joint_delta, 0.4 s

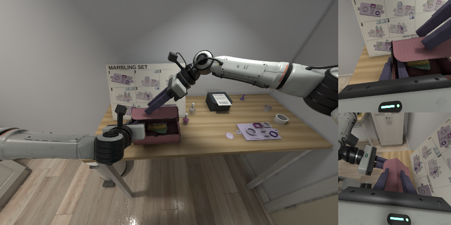R joints 95 28 -95 80 -48 54 -39, 527 46 182, -2 75 -66, 98 -13 -18, 42. L joints 81 39 -102 127 -164 86 99, 531 125 96, 84 0 -55, 1 -100 1, 17. Torso joints 263. Base. Head -4 42. Camera 153 -6 488, 74 -5 -67, -7 -100 0

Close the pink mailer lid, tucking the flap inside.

R501501499503499498502499 L504539494560495494482500 B500500500 E499500
